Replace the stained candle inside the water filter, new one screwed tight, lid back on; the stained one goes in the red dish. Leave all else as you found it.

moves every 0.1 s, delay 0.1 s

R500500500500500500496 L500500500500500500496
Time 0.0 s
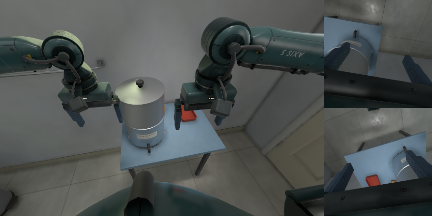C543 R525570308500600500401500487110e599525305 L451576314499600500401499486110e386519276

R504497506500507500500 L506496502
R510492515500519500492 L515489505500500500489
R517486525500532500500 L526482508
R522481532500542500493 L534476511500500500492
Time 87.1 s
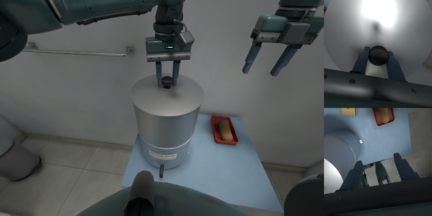C543 R569543333500600500598500479063e617509279 L502553334500600500401500486035e438506296

hold
L500503500500500500500
hold
R499500501
hold
R500500501
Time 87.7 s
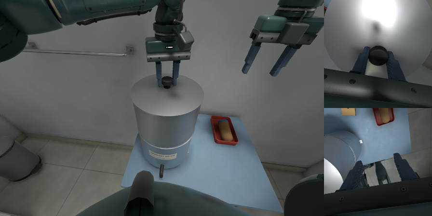C543 R569543333500600500598500479063e617509279 L502553334500600500401500486035e438506296

hold
hold
L500499500
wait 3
L500500500500500500521
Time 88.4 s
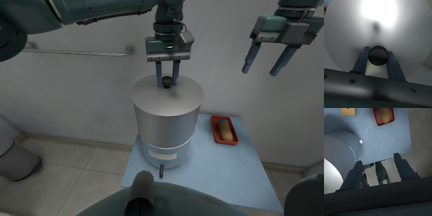C543 R569543333500600500598500479063e617509279 L502553334500600500401500486035e438506296

hold
hold
hold
hold
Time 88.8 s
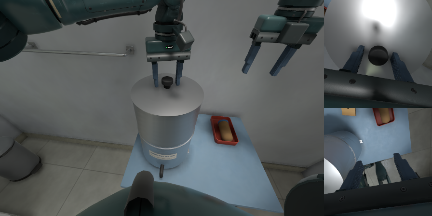C543 R569543333500600500598500479063e617509279 L502553334500600500401500486056e438506296

L500491500
L499480500
L490471498
L477468496
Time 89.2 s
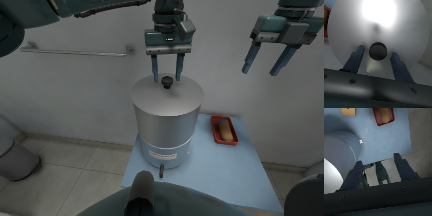C543 R569543333500600500598500479063e617509279 L502547334500600500401500486056e439504296

L463474494
L453486492
L451493492e456497487
L455495492e461498486
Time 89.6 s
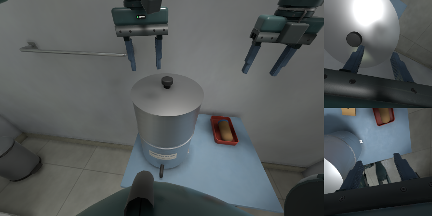C543 R569543333500600500598500479063e617509279 L483538330500600500401500486056e422500290

L464496493500500501500
L474497496
L485498498
hold
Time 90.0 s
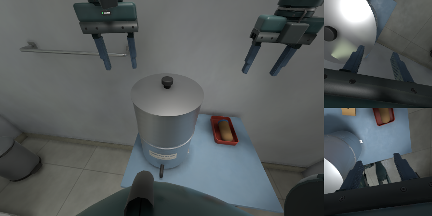C543 R569543333500600500598500479063e617509279 L470536328500600500401500486056e412501286

hold
hold
hold
hold
